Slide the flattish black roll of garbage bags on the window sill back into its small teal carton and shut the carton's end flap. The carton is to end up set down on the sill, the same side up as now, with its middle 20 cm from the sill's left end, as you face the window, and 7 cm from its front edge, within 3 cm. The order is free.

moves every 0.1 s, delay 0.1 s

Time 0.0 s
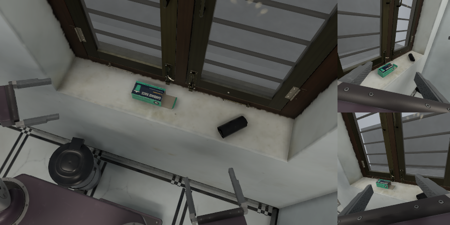C566 R528697289484521597598491518110e521622228 L413703349590529533531512406110e364623309

hold
R500502500 L500502500
R500508500e500508500 L500508500e500508500
R500516500e499516500 L500516500e500517499
R500522500e501522500 L500522500e499523501
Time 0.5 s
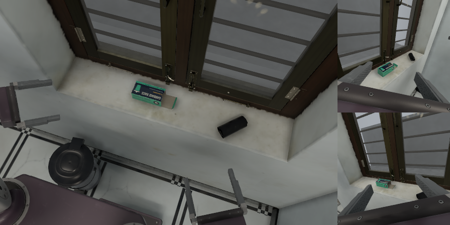C566 R528701289484521597598491518110e522626228 L413707349590529533531512406110e363627309

R500525500e504524499 L499525500e498524503
R500524500e503524499 L499524501e498524503
R500521500e500521500 L500521501e500521500
R499520500e500520500 L500521500e500521500
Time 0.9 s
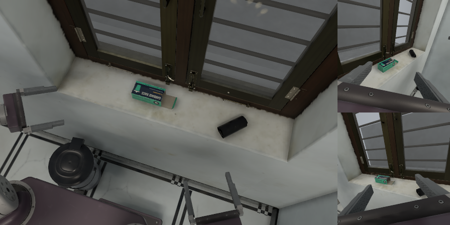C566 R528711289484521597598491518110e523636227 L413717349590529533531512406110e363637310

R499520500e499520500 L500520499e500520499
R500520500e499520501 L500519500e501520499
R500517500e496518501 L500517500e502518497
R500510500e494512502 L500511500e503513495
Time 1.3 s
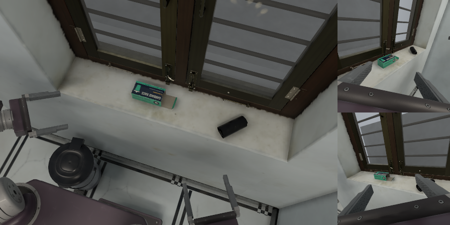C566 R528720289484521597598491518110e522644227 L413726349590529533531512406110e363645309

L499503500
hold
hold
hold
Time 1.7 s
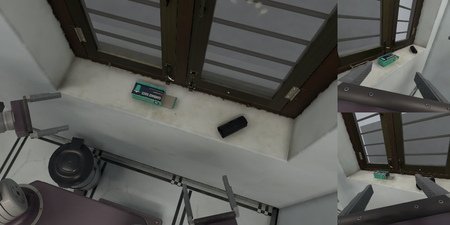C566 R528720288484521597598491518110e521646228 L413726349590529533531512406110e364646308

hold
R508510505493501502500 L509504505499502503500
R517519510486502505496 L519508511499504505500
R522522513483504506500 L523509514499505506500
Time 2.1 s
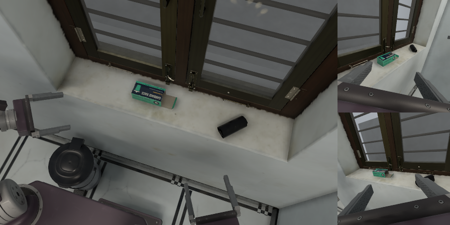C566 R531724290484529594598496518107e521645231 L417728351589533530528512405110e367646310

R523521513483505505497 L522509514498504506497
R522519513483506505500 L521509513498504506500
R522518514483507505500 L521509512499504506496
R522516515484509504500 L521508512499504506500
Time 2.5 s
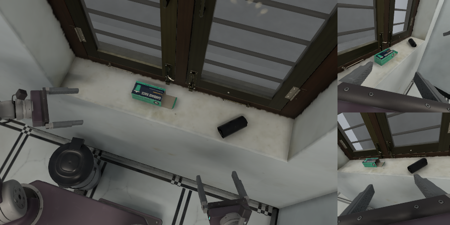C566 R541733297487551585599509510104e519643239 L427732357588542523520512403106e375647314

R521515516484510504496 L521508512499505507500
R521514518485511503500 L520509512499505507500
R520512520486512502500 L520509512499504506500
R518510521487514502500 L521508512499504506500
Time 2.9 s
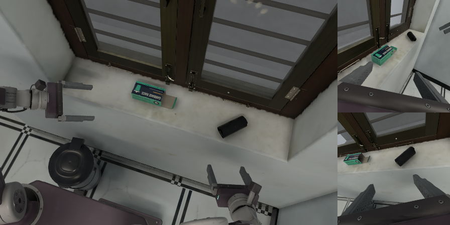C566 R550740305496568573599514492100e517641248 L436736362585550515511511401106e382648317

R516509522488515502496 L520508512498504506496
R515508523489515501500 L520508512498504506500
R513508523490516500500 L520508512499504506500
R510507524491517499500 L520508512499504506500
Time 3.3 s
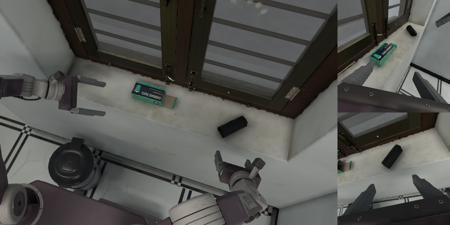C566 R557744315509579560594514468096e513641256 L445740368581558508504509400102e389651321

R508506524492517498496 L520508512499505506500
R505505524494517498500 L520508512499505506500
R502505525496518497500 L520508511499504506497
R499504524497518496500 L520508511499504506500
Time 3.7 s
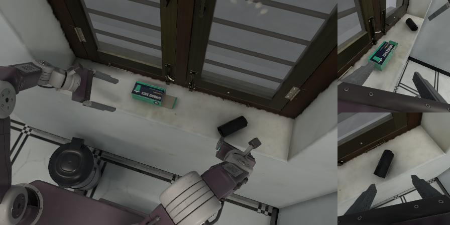C566 R559747326525584548583508444092e509642266 L454744373575566501495506400099e396656325

R497504522498518495496 L520507512499504506500
R495504521499518494500 L520507512499504506500
R492504520501517494500 L520508512499504506500
R490504519503516493500 L520508512500504506500
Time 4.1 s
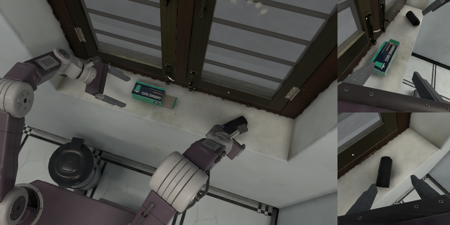C566 R557750335542582537565501424088e504645276 L464748378568573494488503401099e404664330

R488503517504516492496 L520507512500504506497
R486503514505515491500 L520507512499505506500
R486503510506513491500 L518507511499504505500
R490502506504508494500 L511504507500502503500
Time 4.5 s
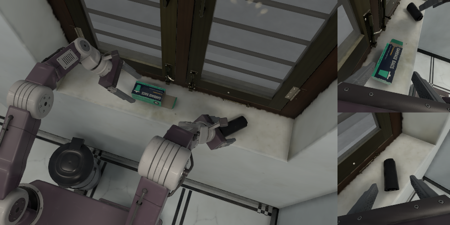C566 R552752341560574531547499412084e497649286 L472751384561579488480500402096e411678334

hold
hold
hold
hold
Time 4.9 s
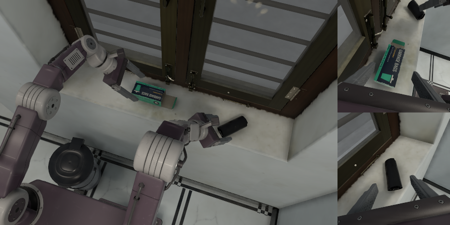C566 R551752342562572531545500410084e496650287 L473751384560579488480500402096e412680335

hold
hold
hold
R499499498 L499499498
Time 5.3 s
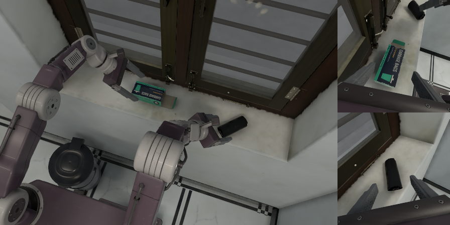C566 R551752342562572531545499411084e496650287 L473752385560579488480500402096e412680335

L499498497
R499498498
hold
L499499499
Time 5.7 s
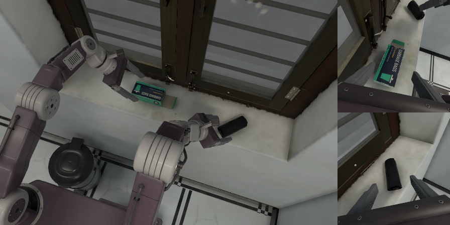C566 R551752342562572531545500411084e496650287 L473751384560579488480500402096e412679334

hold
R503506501500500500488 L503505501500499500495
R509518504 L509516504500497500500
R514525507501500500482 L513523504500497500492
R515524508 L514523502
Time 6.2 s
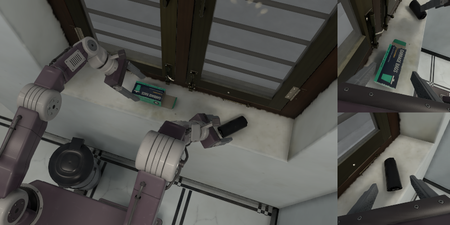C566 R554757343562572531545500410066e499655291 L475756385560579489483500402088e414685336

R514520507500500500497 L513521500
R514517506 L511519498
R511513505501500500479 L508514497500499499483
R507508503 L505508498
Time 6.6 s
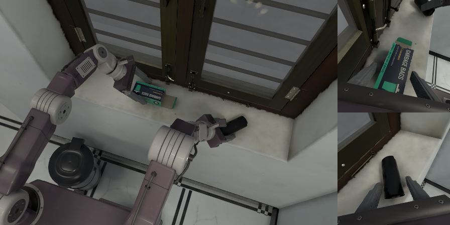C566 R560766347562572530544500410049e504663295 L481765386560579489483500401074e416694336

R504503501 L502504498
hold
hold
hold
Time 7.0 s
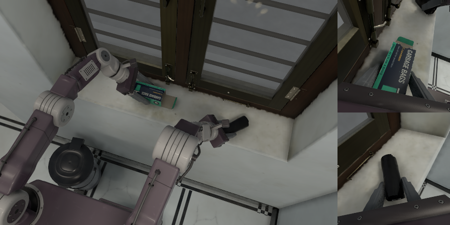C566 R562768347562572531544500410042e505664296 L482767386561579490484500401071e417695336

R499499500500500499490 L499499499500500500479
R499499500500500500490
R499499499500500500490
hold
